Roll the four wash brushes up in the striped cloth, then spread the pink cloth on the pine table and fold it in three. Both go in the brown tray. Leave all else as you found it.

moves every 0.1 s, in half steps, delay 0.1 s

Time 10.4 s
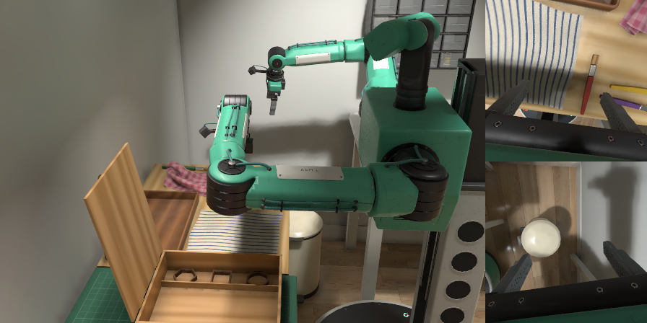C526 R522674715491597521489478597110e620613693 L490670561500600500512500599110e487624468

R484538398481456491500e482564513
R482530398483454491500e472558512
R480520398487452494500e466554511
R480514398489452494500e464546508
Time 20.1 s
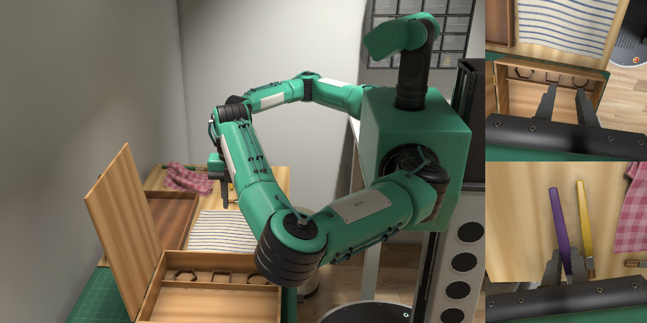C526 R490691620500600500400500494015e556640686 L487653495500600500599500489030e512619407

hold
R501518494
R501536492500502500500
R503540494
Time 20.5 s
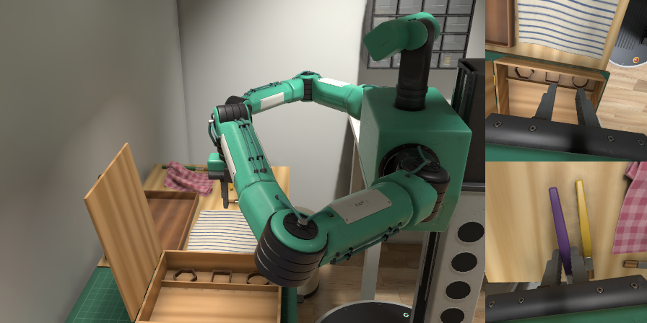C526 R490694620500600500400500494015e555642685 L487653495500600500599500489030e512619407

R502532498500500500510
R502518498500500500509
hold
hold
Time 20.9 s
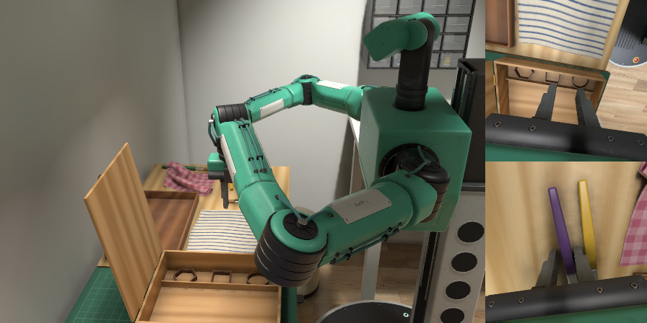C526 R490699619500600500400500495024e555644685 L487653495500600500599500489030e512619407

hold
R502498500
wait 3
R500480500
R496466499
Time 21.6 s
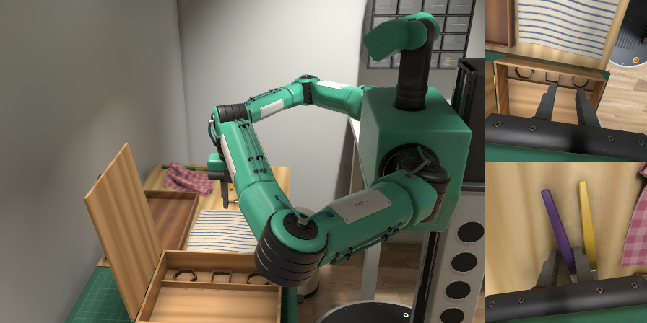C526 R490699619500600500400500495024e556643685 L487653495500600500599500489030e512619407

R484464499
R474476500498498502540
R480486499498498502540
R494494499500500500529
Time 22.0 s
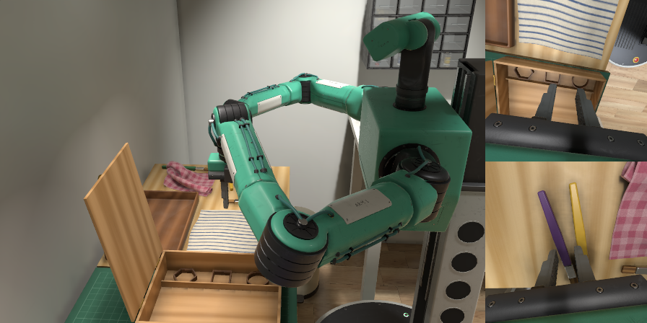C526 R486693619500600499400500494047e553642684 L487653495500600500599500489030e512619407

hold
R502502498
R502522498
R502538500
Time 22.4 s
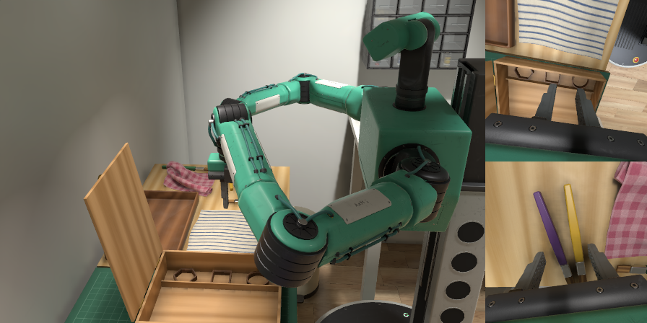C526 R486694619500600500400500494065e553643684 L487653495500600500599500489030e512619407

R502530500
R502512500500500500460
hold
R500500498
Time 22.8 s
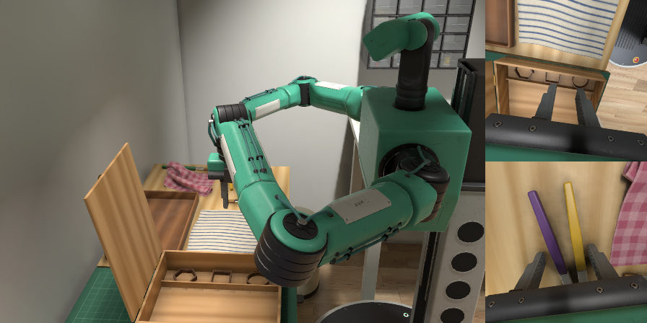C526 R486699619500600500400500494048e553644684 L487653495500600500599500489030e512619407

R500500500
hold
hold
hold
R502502500500500500504
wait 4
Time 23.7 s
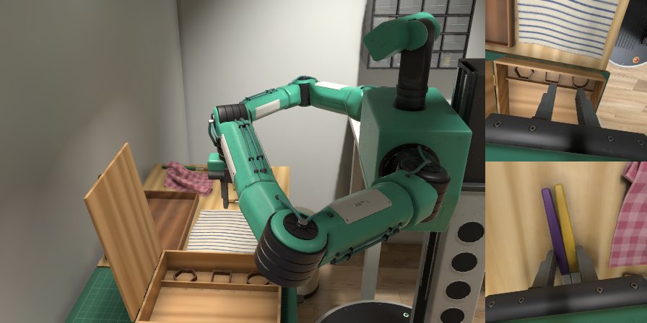C526 R486699619500600500400500494031e553644684 L487653495500600500599500489030e512619407

R502470498
R502440488e486474496
R503426454500502502500
R507440416500504500500
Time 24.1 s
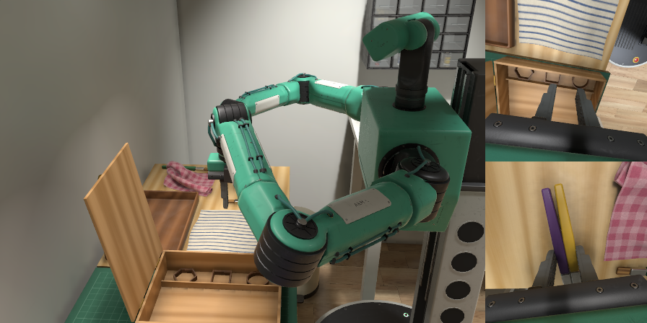C526 R486690615500600499400500495031e551641683 L487653495500600500599500489030e512619407

R506464388500506500500
R506486373500508498500
R507496367500508500500e412504427
R509496368500508500500e412504415
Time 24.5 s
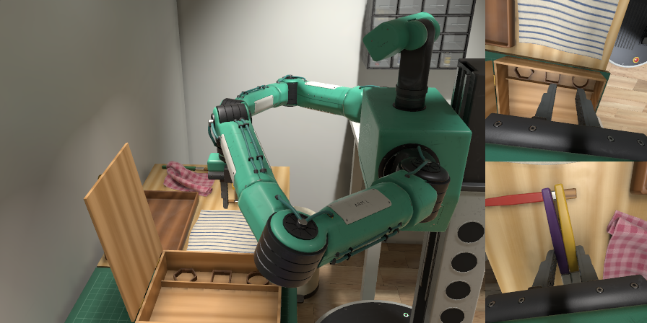C526 R487685590500600500400500500031e534641670 L487653495500600500599500489030e512619407

R509496368500508500500e417500412
R509498368500508500500e420504402
R507498367500508502500e426502395
R507498367500508502500
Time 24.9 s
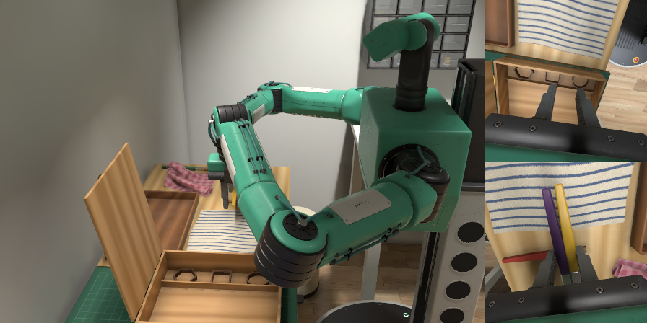C526 R488685563500600501400500506031e517641650 L487653495500600500599500489030e512619407

R509500370498508500500
R508508376498508500500
R507538406500508502500
R505564442500506502500
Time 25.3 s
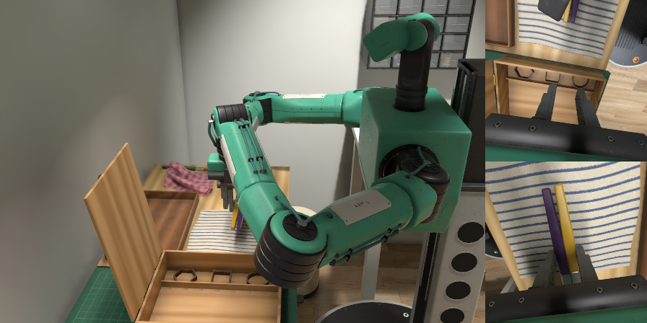C526 R489688538500600501401500512031e506643628 L487653494500600500599500489030e512619407

R504566476
R503550496498500500512
R502526502
R502508502
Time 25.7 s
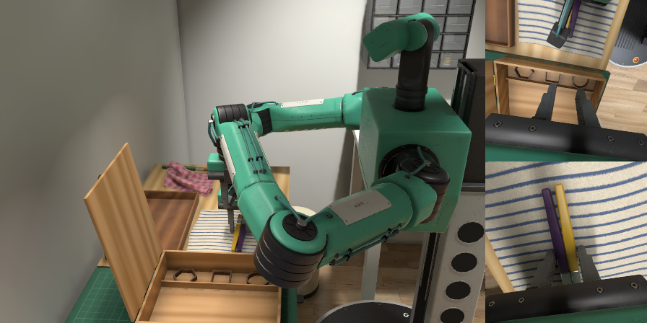C526 R490699535500600500401500513043e507649625 L487653495500600500599500489030e512619407

hold
hold
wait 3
R501498504
hold
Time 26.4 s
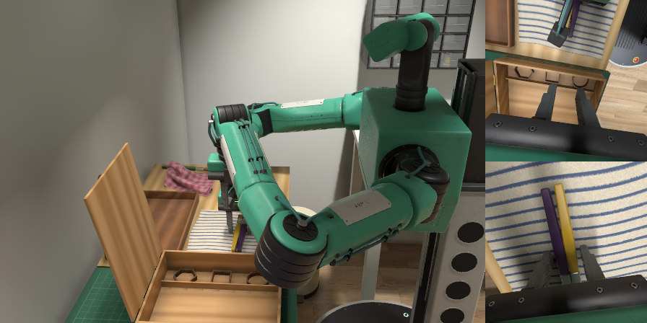C526 R489699535500600500401500513043e507649626 L487653494500600500599500489030e512619407

hold
hold
R502468500
R499438504500502500500
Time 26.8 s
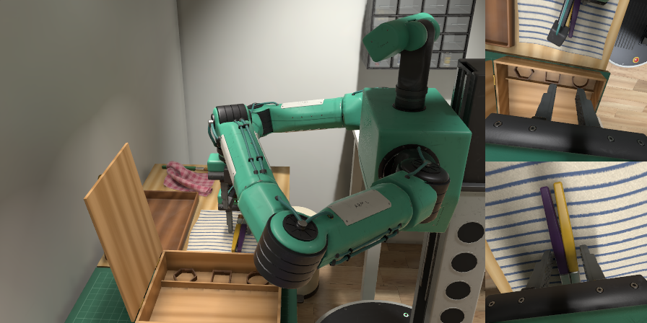C526 R489697535500600500401500513043e507649626 L487653494500600500599500489030e512619407

R490418527500508502500e499450518
R477422553500518500500
R464446585500532500500
R453478606500546500500
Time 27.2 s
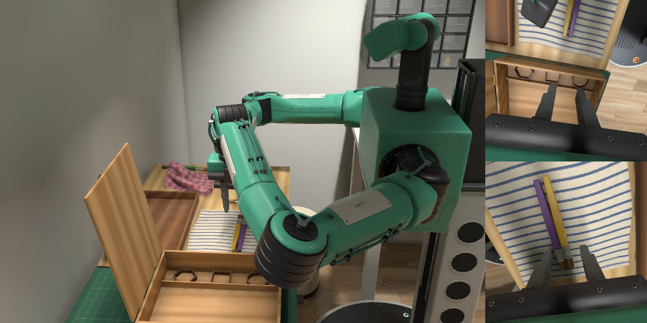C526 R485683544500600500403500525043e508640634 L487653494500600500599500489030e512619407

R449494617500552500500
R449496615500554500494
R447496615500554500500
R447498615500554500500
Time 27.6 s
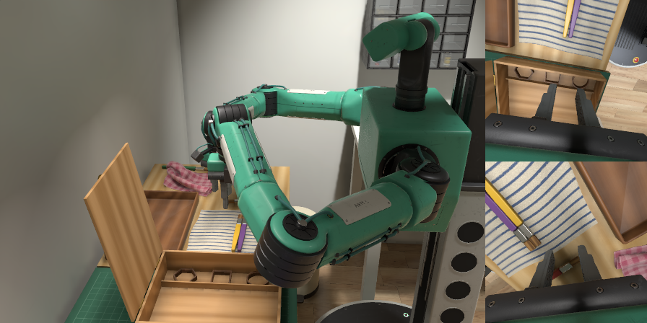C526 R474682568500600500420500560037e517640650 L487653495500600500599500489030e512619407

R447498615502554500500e538496555
R449498615502552500500e535490548
R449496615502552502500
R447496615500554502500
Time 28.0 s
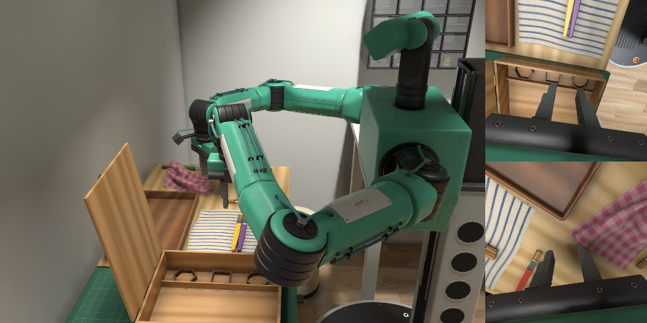C526 R463682593500600500448500586037e525639661 L487653495500600500599500489030e512619407

R447496615500554502500
R447498615502554500500
R449498615502554500500
R450496611500552500500e509492509
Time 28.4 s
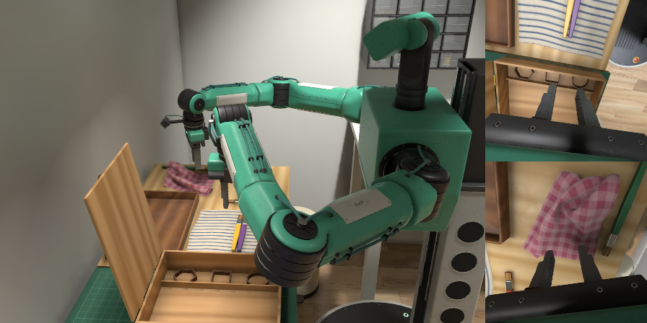C526 R451682617500600500485500599037e529639666 L487653495500600500599500489030e512619407

R450504609500550502500e503494505
R454512598502546502500e496496497
R469532568502528500500
R484544536502510500500
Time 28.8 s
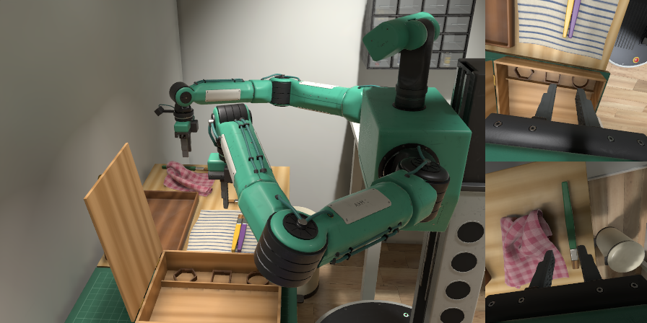C526 R442685637501600500516500599037e530638667 L487653495500600500599500489030e512619407

R496536512
R500512502
hold
hold
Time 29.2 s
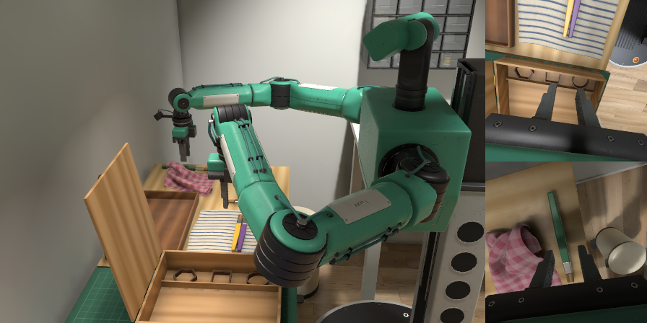C526 R441690638500600500516500599037e530640667 L487653495500600500599500489030e512619407

hold
hold
R503498496
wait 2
R500498498
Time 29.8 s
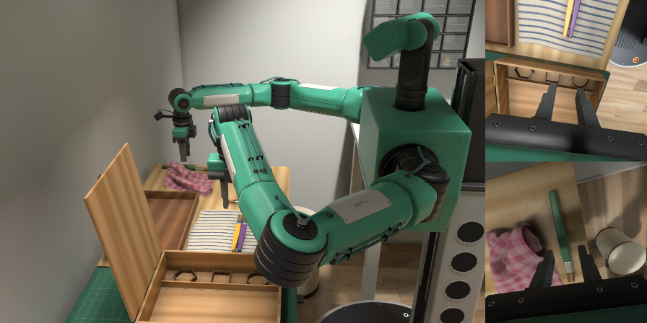C526 R441690638500600500516500599037e530640667 L487653495500600500599500489030e512619407

hold
hold
R507518497500500502497
R509538491500498502500
